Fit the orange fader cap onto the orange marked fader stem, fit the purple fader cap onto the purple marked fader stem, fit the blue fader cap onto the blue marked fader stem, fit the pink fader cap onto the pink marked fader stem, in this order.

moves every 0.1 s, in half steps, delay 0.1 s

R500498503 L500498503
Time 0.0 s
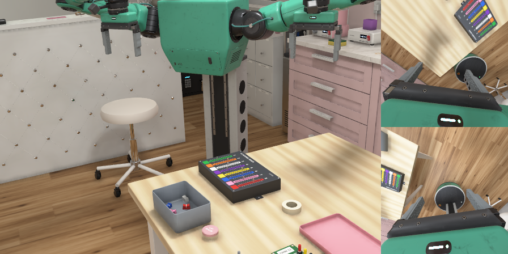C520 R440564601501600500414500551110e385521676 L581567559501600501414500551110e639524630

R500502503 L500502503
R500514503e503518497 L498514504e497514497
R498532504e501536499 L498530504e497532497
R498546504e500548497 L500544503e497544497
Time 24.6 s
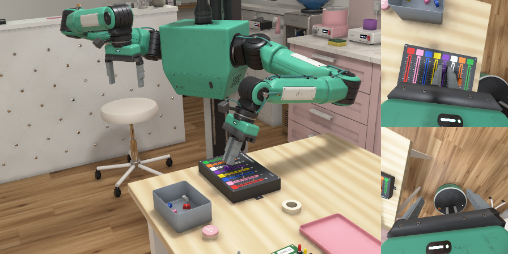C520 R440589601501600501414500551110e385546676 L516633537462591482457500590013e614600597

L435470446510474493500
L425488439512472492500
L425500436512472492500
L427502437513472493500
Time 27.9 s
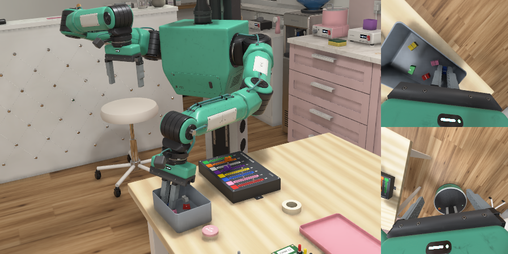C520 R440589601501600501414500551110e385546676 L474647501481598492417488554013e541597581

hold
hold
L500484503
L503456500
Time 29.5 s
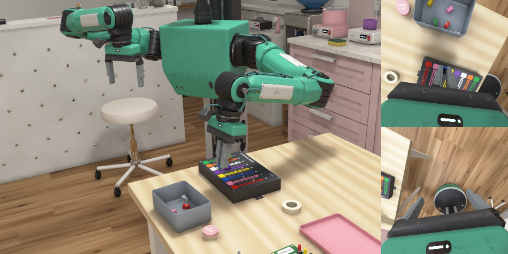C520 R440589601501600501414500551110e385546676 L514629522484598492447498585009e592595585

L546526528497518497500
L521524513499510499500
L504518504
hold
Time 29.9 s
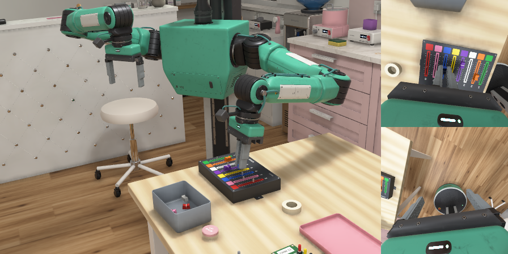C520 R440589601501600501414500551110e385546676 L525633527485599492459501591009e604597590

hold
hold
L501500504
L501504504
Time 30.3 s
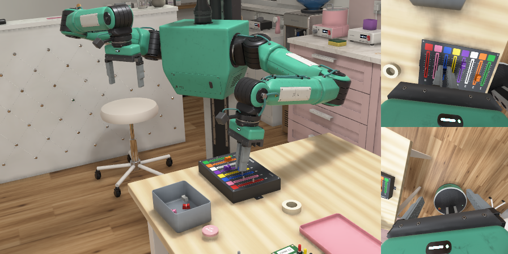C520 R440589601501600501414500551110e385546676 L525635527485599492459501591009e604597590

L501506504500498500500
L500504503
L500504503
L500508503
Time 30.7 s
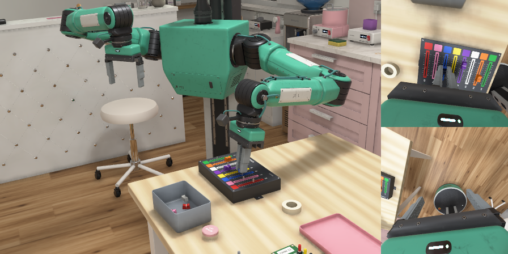C520 R440589601501600501414500551110e385546676 L525636528485599492459501591009e604597591

L500510503
L500514503
L499518501
L500522503
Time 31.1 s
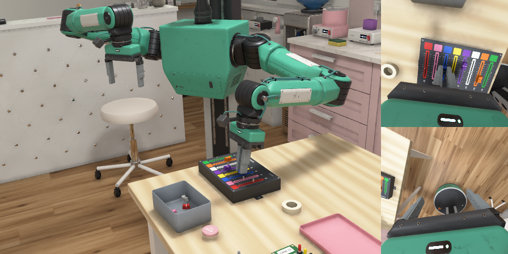C520 R440589601501600500414500551110e385546676 L525637528485598491459502591009e605598591

L500522503
hold
hold
L500504503
L500498503
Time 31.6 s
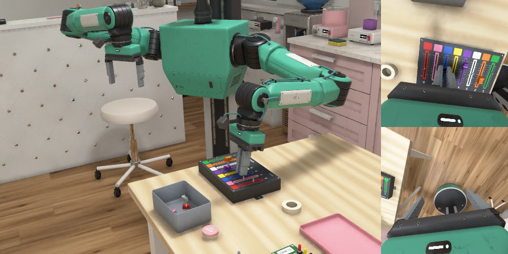C520 R440589601501600500414500551110e385546676 L525638528484598491459502591009e605598591

L500496503
hold
hold
L500494503500500500510
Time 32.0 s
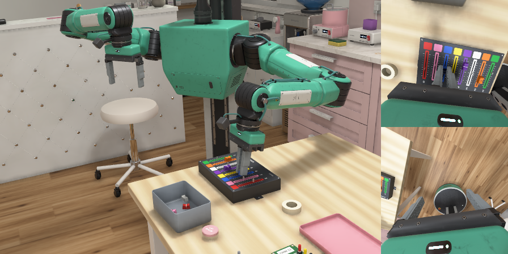C520 R440589601501600501414500551110e385546676 L525638528485599492459501591009e604598591

L500494503500500500504
hold
hold
L497484503500500500513
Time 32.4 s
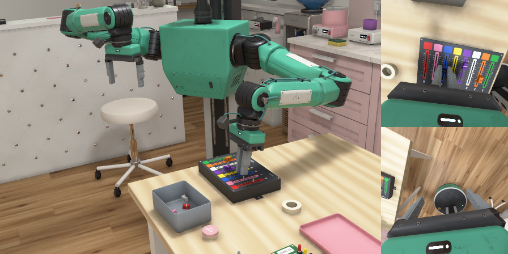C520 R440589601501600501414500551110e385546676 L525638528485599492459501591013e604598591

L494460500499496501500
L482448490499488501500
L461454476499474501500
L442470465500466503500e430490467
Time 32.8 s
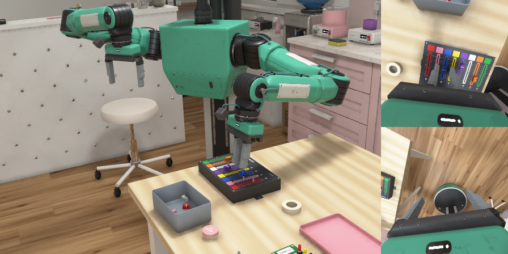C520 R440589601501600501414500551110e385546676 L523630526484598491453501588026e603596590

L432488457498464504500e427492470
L430498456497464503500
L433500456497464503500
L432500457497464503500
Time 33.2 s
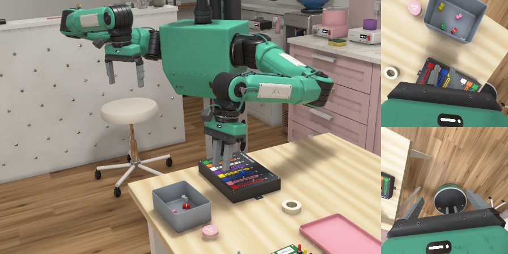C520 R440589601501600501414500551110e385546676 L509628516486598486431500573026e588595584

L432500457497462503500
L430502456496462501500
L432502454494464503500
L433502456494464503500
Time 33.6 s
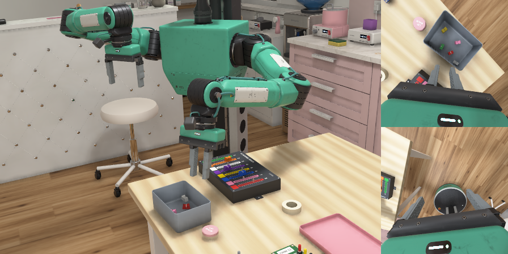C520 R440589601501600501414500551110e385546676 L494629506489598481414500551026e570594579

L433500456496462501500
L439500462496466501500
L451500469496474501500
L471500481496484501500
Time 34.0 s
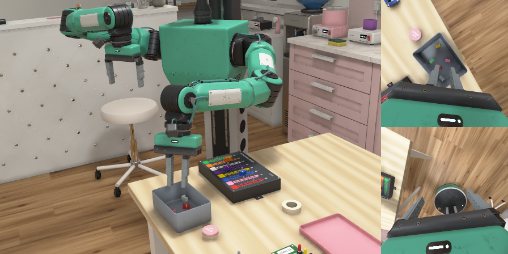C520 R440589601501600501414500551110e385546676 L481630497493597477404500528026e548591579

hold
L500498500
hold
hold
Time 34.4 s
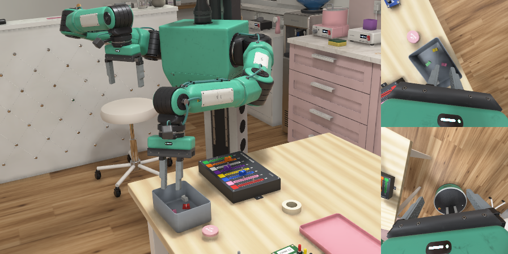C520 R440589601501600501414500551110e385546676 L478630495494597475403500523026e541589580

L498524504
L500546506
L501552504
L500540503e491516503
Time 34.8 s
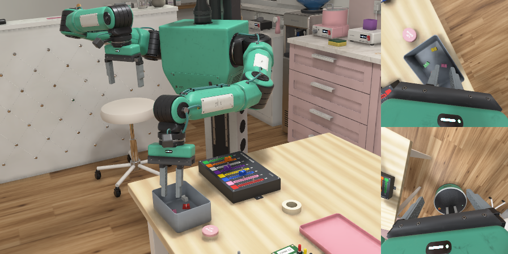C520 R440589601501600501414500551110e385546676 L478636495494597475403500524026e542592580

L498530504e490506501
L498520504e489506503
L500516503
L501518504
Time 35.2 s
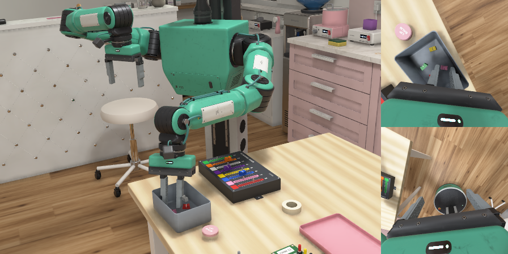C520 R440589601501600501414500551110e385546676 L478643495494597475403500524026e542595580

L501516504
L500514503
hold
hold
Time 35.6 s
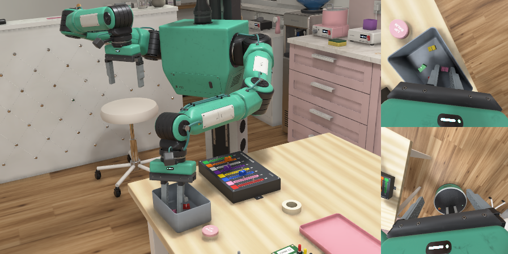C520 R440589601501600501414500551110e385546676 L478647495494597475403500524026e542597580

L500498503
hold
L501498504500498500473
hold
L500498503500500500500
hold
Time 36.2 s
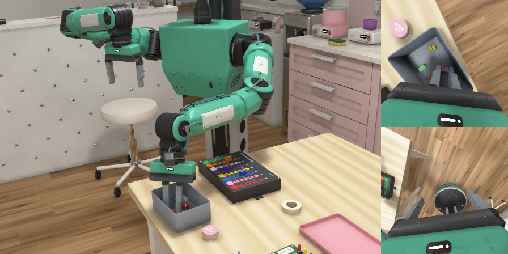C520 R440589601501600501414500551110e385546676 L478647495494597475403500523019e542597580

L500494503
L501472504
L503442503
L507414507500498500500
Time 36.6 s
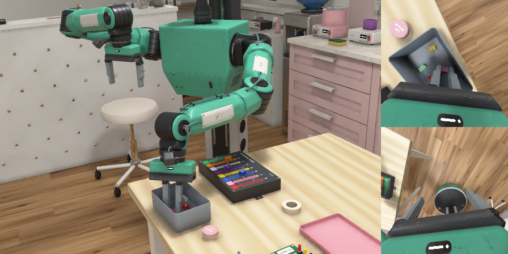C520 R440589601501600501414500551110e385546676 L478645495494597475403500523019e542596580

L518408513500492500500
L549430528500480500500
L578466544500470500500e595506493
L596492552500464500500e610514497
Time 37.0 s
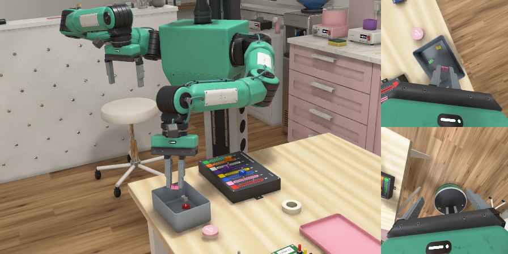C520 R440589601501600500414500551110e385546676 L483628498496597474401500516019e548591579

L596502555503464500500
L596504555503464500500
L595506556503464500500
L598506556503462500500
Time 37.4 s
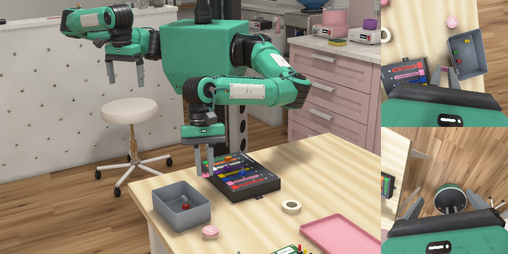C520 R440589601501600501414500551110e385546676 L503628508502596474400500490019e572594580

L593508555503464500500
L579516546500468500500
L558526535501476499500
L532526522501486499500
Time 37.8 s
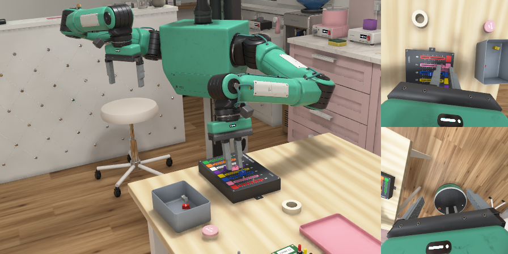C520 R440589601501600501414500551110e385546676 L522630519509596475406499466019e591597585

L510522510e510504505
L500512503500498500500
hold
hold
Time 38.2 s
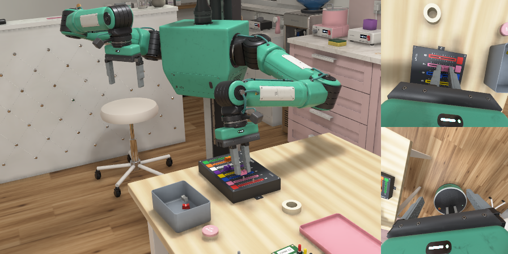C520 R440589601501600501414500551110e385546676 L526635521511597476409500459019e595599587

hold
L500500503
L501504501
L501506501500498500500
L500504503
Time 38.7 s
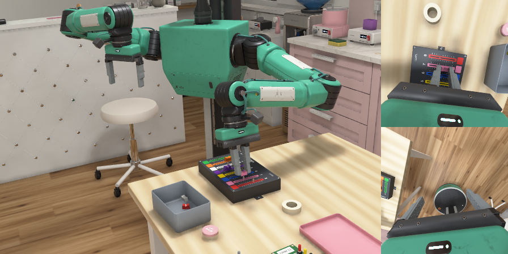C520 R440589601501600501414500551110e385546676 L526635521511597476409500459019e595599587

L498504504
L500506503
L500510503
L500512503
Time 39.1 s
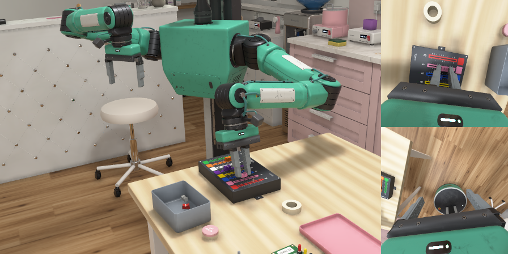C520 R440589601501600501414500551110e385546676 L526637521511597476409500459019e595599587

L500516503
L500520503
L500520503
hold
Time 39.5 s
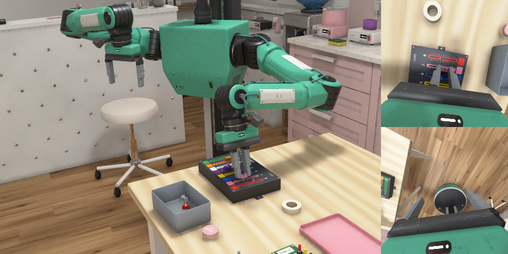C520 R440589601501600500414500551110e385546676 L526637521511596475409500459019e596600587

hold
hold
L500502503
L500496503
hold
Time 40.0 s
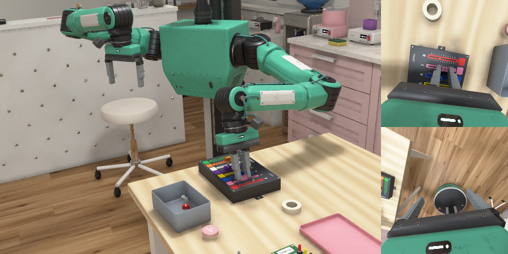C520 R440589601501600501414500551110e385546676 L526639521511596476409500459019e595600587

hold
hold
L500496503500500500510
L500496503500500500508
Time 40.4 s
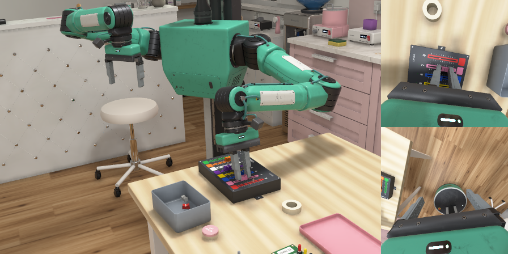C520 R440589601501600501414500551110e385546676 L526639521511597477409500459019e595600587

hold
hold
L500484503
L500460503
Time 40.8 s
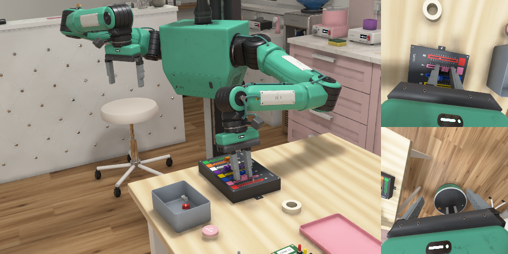C520 R440589601501600501414500551110e385546676 L526638521511597477409500459027e595600587

L500434508
L501414518
L506410533e507466499
L510416546e517464503
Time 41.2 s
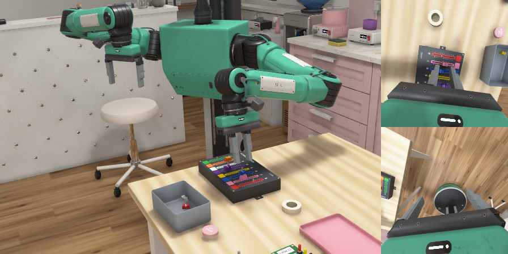C520 R440589601501600501414500551110e385546676 L527624523511597477409500459027e595596586

L510432546e518466505
L506452538e515472505
L504472524e507480502
Le499490499
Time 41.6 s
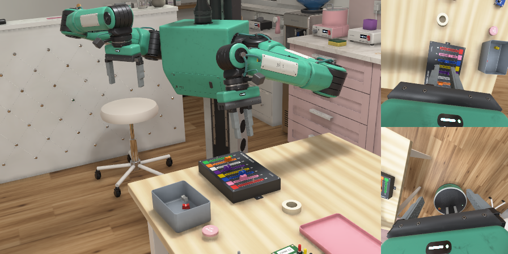C520 R440589601501600501414500551110e385546676 L528612532511597476409500459027e599589587

L498494504
hold
hold
L500498503
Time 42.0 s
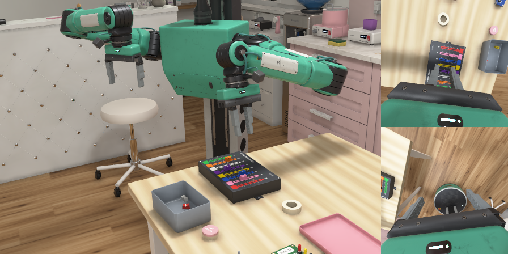C520 R440589601501600501414500551110e385546676 L528611532511597477409500459027e600587587

hold
hold
hold
hold
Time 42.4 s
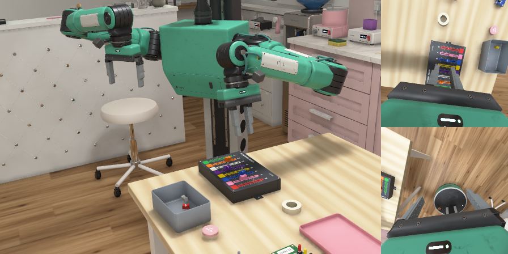C520 R440589601501600501414500551110e385546676 L528611532511597477409500459027e600588587

hold
hold
hold
hold
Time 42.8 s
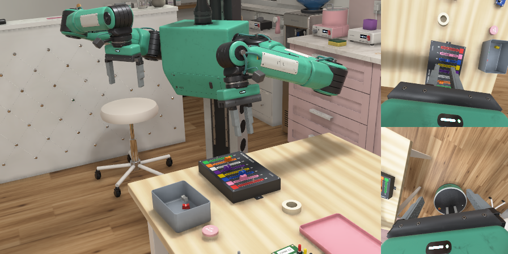C520 R440589601501600501414500551110e385546676 L529611532511597477409500459027e600588587

done
